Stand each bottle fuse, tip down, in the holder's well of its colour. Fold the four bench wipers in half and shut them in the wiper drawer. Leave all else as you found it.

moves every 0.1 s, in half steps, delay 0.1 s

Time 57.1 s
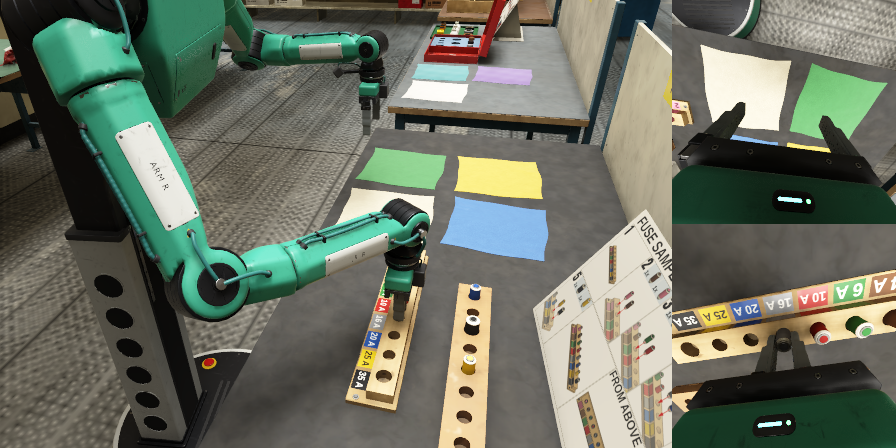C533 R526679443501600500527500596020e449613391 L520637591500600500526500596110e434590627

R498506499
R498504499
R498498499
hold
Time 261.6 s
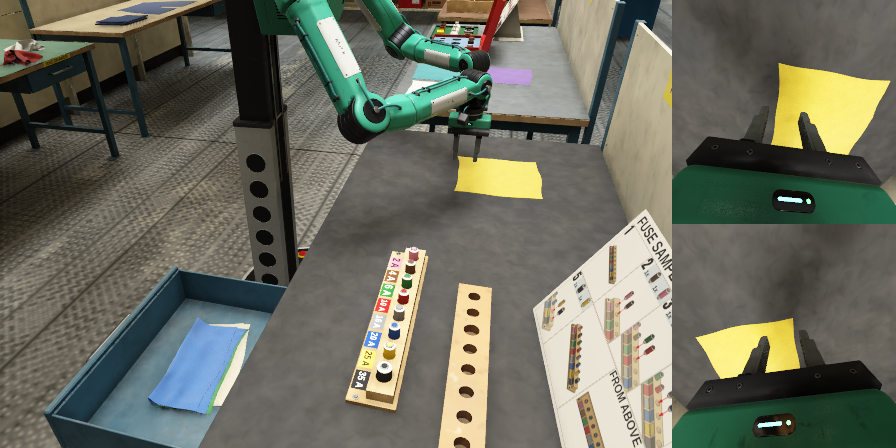C533 R587662584500600500404500528044e510608531 L598662634500600500596500473044e551608714

hold
R509504500 L509504500
R521510499 L522510500
R531514500 L533514501
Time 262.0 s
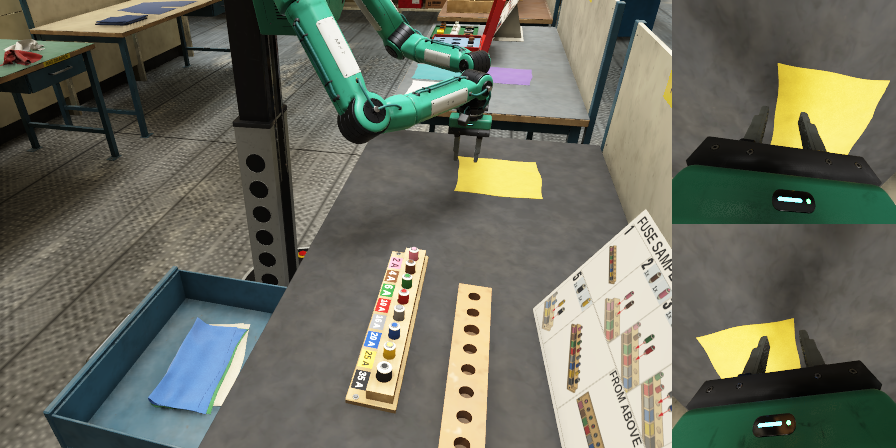C533 R589663584500600500404500528044e511607532 L600663634500600500596500473044e552607713

R539516502500498500500 L538516499
R545520500 L546520499
R546522499 L547522500500498500500
R547522500 L549522500
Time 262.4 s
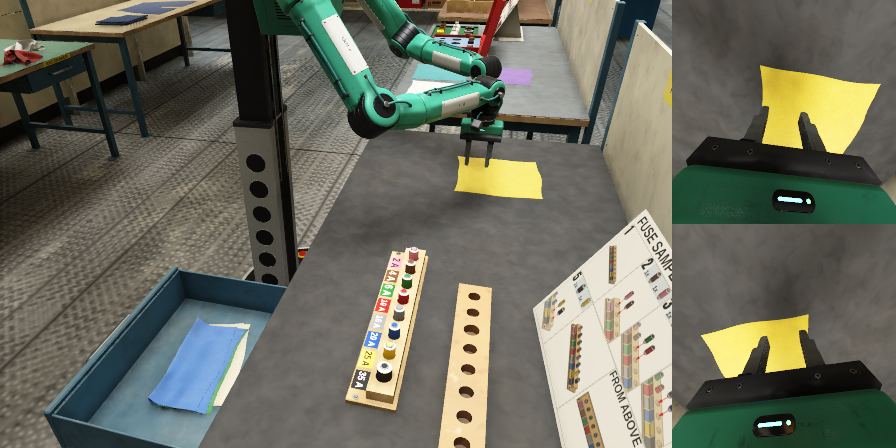C533 R598668584499600500404499527044e518606537 L610668634500600500596500474044e555606709

R547522500499498497500 L550522499
R547520500 L549522500
R547522500 L550520499
R547522500 L547522500501498498500
